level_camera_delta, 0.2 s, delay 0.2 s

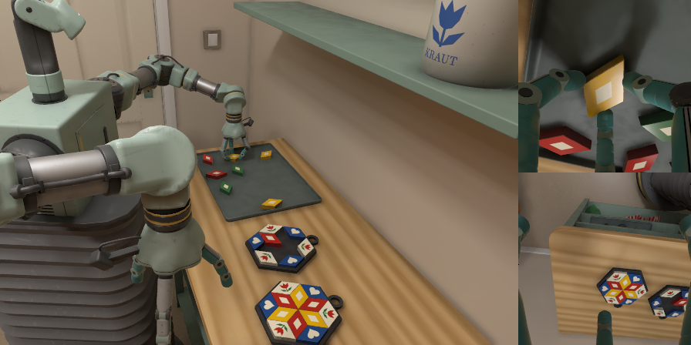R -106 464 404, 0 100 0, 2 0 100, 142, tips 0 -82 147, 71 41 147, -71 41 147. L -72 725 1346, 0 100 0, 97 0 -25, 41, tips 0 28 146, 26 -15 147, -25 -14 146. Base. Camera 749, 2 51 86, 100 -4 0

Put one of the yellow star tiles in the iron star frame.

R500500500 L501476495500500500485t500494498i491504497m508503498 B500500500
